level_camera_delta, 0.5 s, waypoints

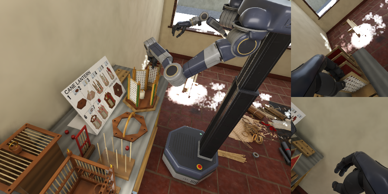R 283 398 1263, -35 93 4, -93 -36 9, 19, tips 15 30 124, 24 64 126, 7 64 125, -10 40 66, -22 39 59. L 110 558 1007, 0 100 0, -29 0 -96, 0, tips 15 -39 125, 24 -53 126, 6 -53 126, -10 -40 59, -21 -40 54. Base. Camera 735, 6 65 76, 100 -9 0

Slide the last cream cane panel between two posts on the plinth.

R500500500500500500501t500500500i500500500m500500500r500500499l500500500 L500435500500492500500t501490497i499504498m500505497r500498496l500499498 B500500500
